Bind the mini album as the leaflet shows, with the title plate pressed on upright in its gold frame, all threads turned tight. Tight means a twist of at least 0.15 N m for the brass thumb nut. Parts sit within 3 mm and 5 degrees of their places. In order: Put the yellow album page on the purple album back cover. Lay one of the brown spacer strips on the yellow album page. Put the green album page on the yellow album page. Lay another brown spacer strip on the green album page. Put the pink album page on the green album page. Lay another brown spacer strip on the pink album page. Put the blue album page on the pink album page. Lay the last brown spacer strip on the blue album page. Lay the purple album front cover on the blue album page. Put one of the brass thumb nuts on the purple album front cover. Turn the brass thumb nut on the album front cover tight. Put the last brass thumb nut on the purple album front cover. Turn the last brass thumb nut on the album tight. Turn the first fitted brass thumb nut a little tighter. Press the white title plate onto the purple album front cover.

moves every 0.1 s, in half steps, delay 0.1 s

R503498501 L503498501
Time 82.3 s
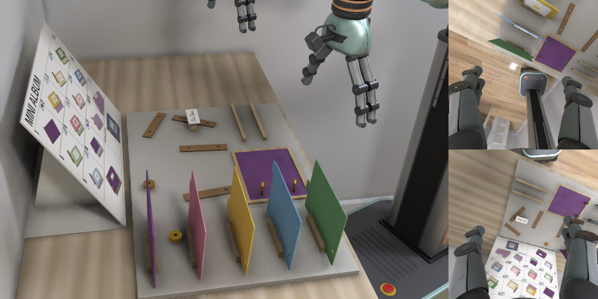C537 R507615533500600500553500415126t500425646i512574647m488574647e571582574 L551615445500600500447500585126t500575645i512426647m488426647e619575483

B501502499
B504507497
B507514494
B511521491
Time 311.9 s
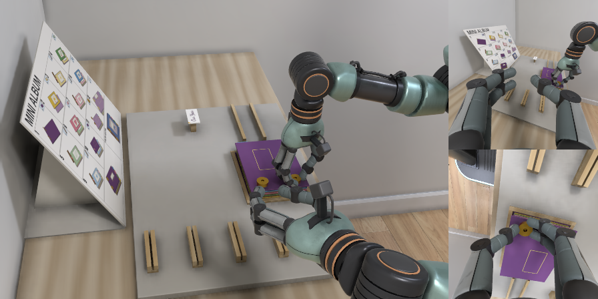C537 R544675466501600500411501454012t500486645i512514646m488517646e621629477 L522629395455520587589500546023t500521645i512480646m488481646e626629357

R497502504499538503500
R497502504498566501500
R497502504500550500500
R497502504500522500500
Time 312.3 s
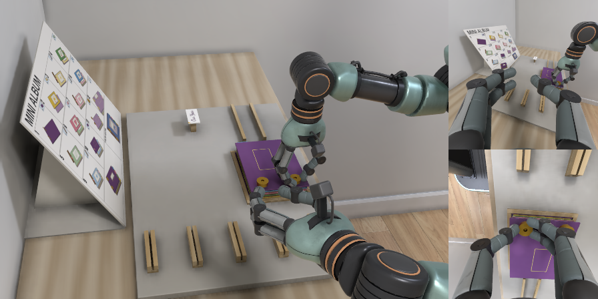C537 R544675465500600499403500477013t500486645i512514646m488517646e621629478 L522629395455520587589500546023t500521645i512480646m488481646e626629357

hold
R497502504501504502500
hold
hold
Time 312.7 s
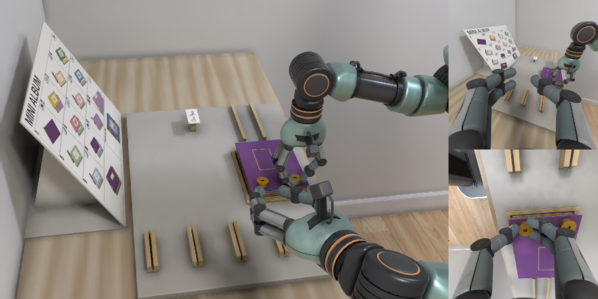C537 R544675465501600500401500485013t500486645i512514646m488517646e621629477 L522629395455520587589500546023t500521645i512480646m488481646e626629357

R497502504500540500500i500488495
R497502504500572500500
R497502504501554502500
R498502505501522502500
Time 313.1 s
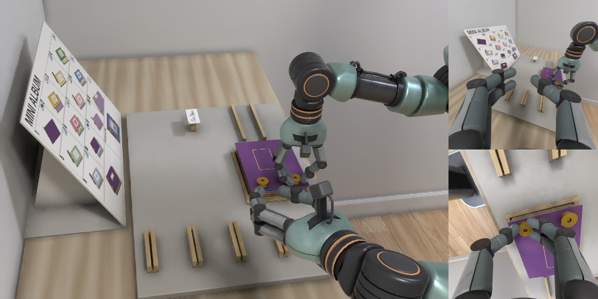C537 R544675465501600500401501510013t500486645i512514646m488517646e621629477 L522629395455520587589500546023t500521645i512480646m488481646e626629357

hold
hold
R498502505500540500500
R498502505500570500500
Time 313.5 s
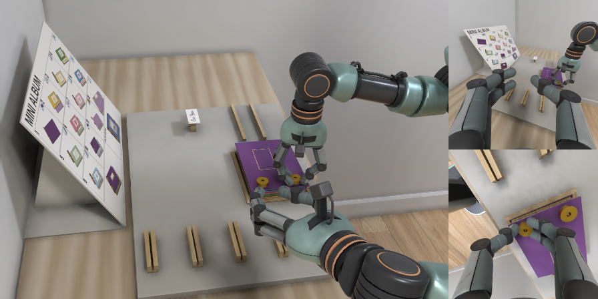C537 R544675465500600500402500518013t500486645i512513646m488517646e622629477 L522629395455520587589500546023t500521645i512480646m488481646e626629357

R499502507500554500500i500491496m500480492
R500502509500524500500i500495498
R503502510t500523489i500497499m500479492
hold
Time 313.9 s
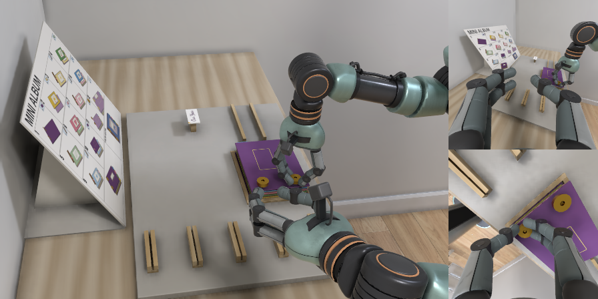C537 R543675464500600499413500549010t500486645i512508644m488518646e621629477 L522629395455520587589500546023t500521645i512480646m488481646e626629357

Rt500517492i500498499m500484494
Rt500506498i500499500m500494499
Rt500499500i500501500m500501500
Rt500498500i500502500m500502500
R503502510502502499500t500497500i500504500m500503500
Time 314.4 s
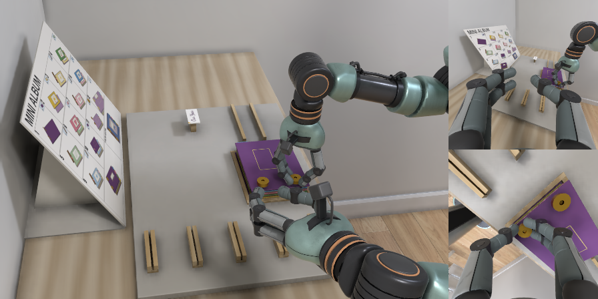C537 R543675464500600499413500550013t500484645i512509645m488519646e621629477 L522629395455520587589500546023t500521645i512480646m488481646e626629357

Rt500496500i500505500m500504500
Rt500490500i500515501m500510500
Rt500489500i500519502m500511501
Rt500489501i500519502m500511501
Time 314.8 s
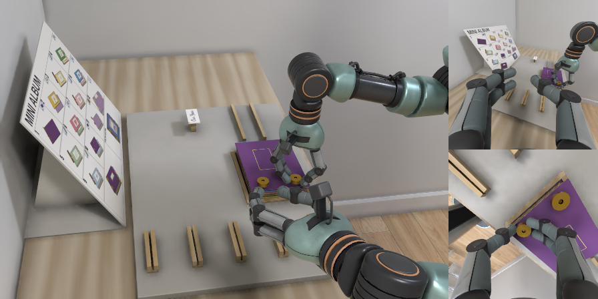C537 R543675465500600500413500550025t500478645i512516645m488524646e621629477 L522629395455520587589500546023t500521645i512480646m488481646e626629357

Rt500492500i500507501m500509501
Rt500499500i500500501
Rt500503500m500506501
R500498500
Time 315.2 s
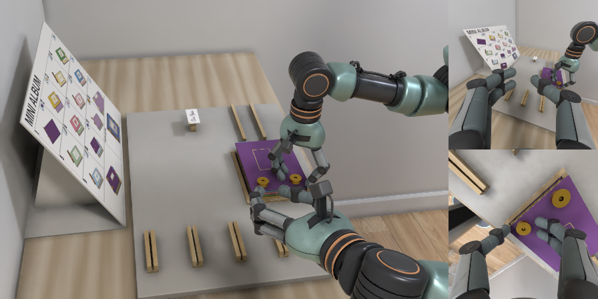C537 R544675466500600500413500550042t500470645i512527646m488531646e621629477 L522629395455520587589500546023t500521645i512480646m488481646e626629357

R503496501m500502501
R503492501i500498500m500500501
R503480501i500499500m500495500
R500466500500496500500m500492500
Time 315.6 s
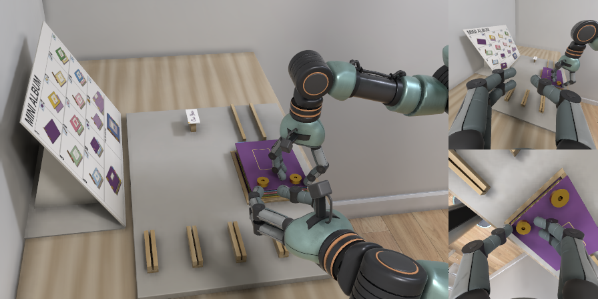C537 R544674466500600500413500550039t500474645i512525647m488534647e621629477 L522629395455520587589500546023t500521645i512480646m488481646e626629357

R490464498500478500500m500492499
R480470496500456500500
R471480494500430500500m500497500
R462488494500412500500
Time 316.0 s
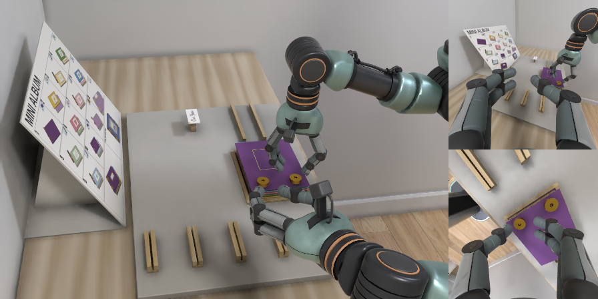C537 R540667465500600500404500528035t500474645i512525647m488526646e617629476 L522629395455520587589500546023t500521645i512480646m488481646e626629357

R457496494500402500500
R460502495500402500500
R460508495500406500500
R464514495500416500500
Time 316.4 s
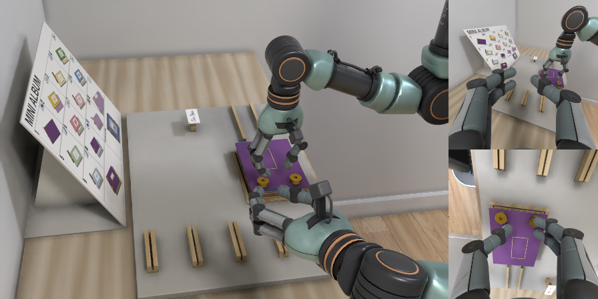C537 R531667464501600500409501458034t500474645i512525647m488525647e608630476 L522629395455520587589500546023t500521645i512480646m488481646e626629357

R476522496498442501500
R490530498499470503500
R498530501501488502500
R502526499500496500500
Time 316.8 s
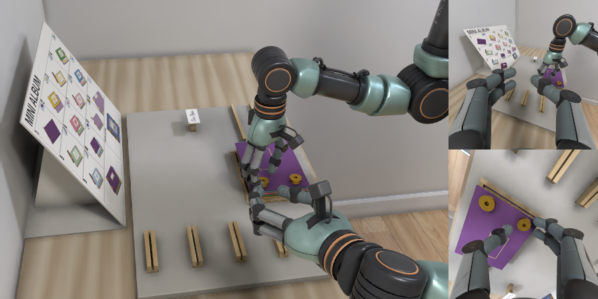C537 R526673463500600500431500428034t500474645i512525647m488525647e603629476 L522629395455520587589500546023t500521645i512480646m488481646e626629357

R502514499
hold
Rm500501500
hold
Rt500504500i500496500m500496500
Ri500495500
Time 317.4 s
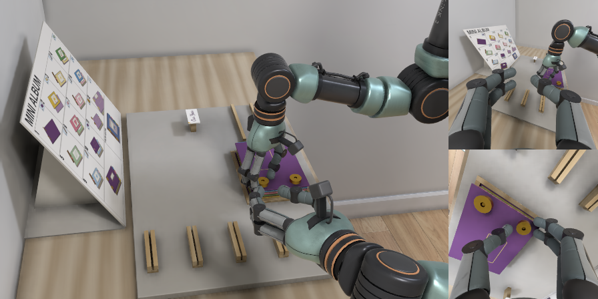C537 R526675463500600500431500427034t500474645i512525647m488525646e603629476 L522629395455520587589500546023t500521645i512480646m488481646e626629357

Rt500504500i500495500
R503504501t500505500i500495500m500495500
Ri500495500m500495500
Rt500505500i500495500m500495500
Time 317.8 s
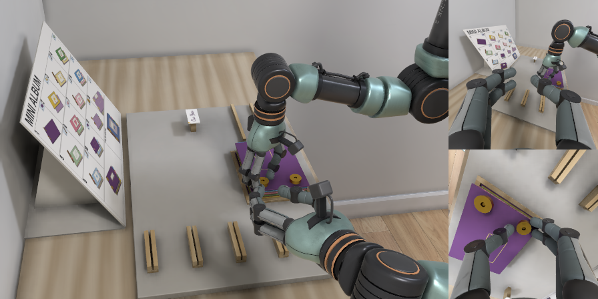C537 R526675463500600500431500427027t500476646i512520647m488521646e603629476 L522629395455520587589500546023t500521645i512480646m488481646e626629357

Rt500505500i500499500m500495500
Rt500505500m500495500
Rt500506500m500495500
Rm500500499
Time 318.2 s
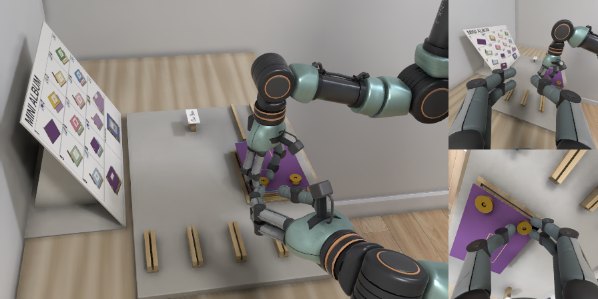C537 R526675463501600500432501427022t500479646i512520648m488516647e603629476 L522629395455520587589500546023t500521645i512480646m488481646e626629357

Rt500506499m500500499
Rt500507499
Ri500499499
Rt500505498i500495498m500498499
Rt500513495i500488496m500491497
Rt500521490i500481493m500484494
R500504500498506501500t500523488i500479492m500483493
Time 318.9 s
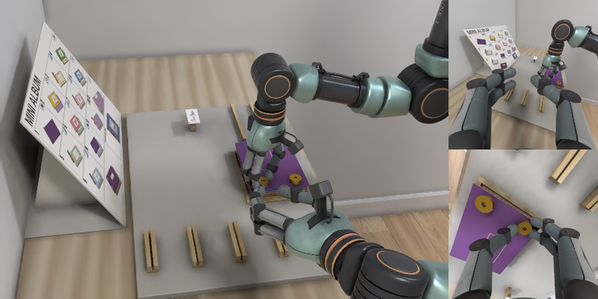C537 R526675463501600500431501427018t500483645i512520647m488516646e603629476 L522629395455520587589500546023t500521645i512480646m488481646e626629357

R503504501500536500500t500523489m500485494
R503504501501564502500
R501504502501550502500i500481493
R501502502500522500500t500521490i500485494m500484493
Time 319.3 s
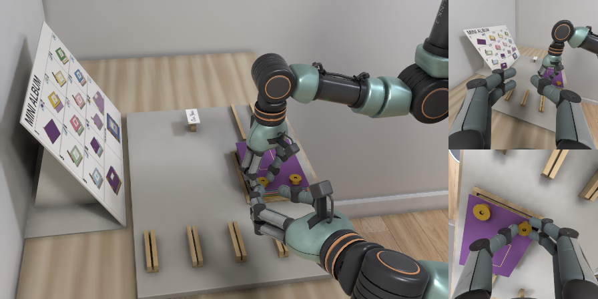C537 R527675463500600500416500445013t500485644i512516646m488515646e604629476 L522629395455520587589500546023t500521645i512480646m488481646e626629357

hold
hold
R501502502500530500500
R501502502500552500500
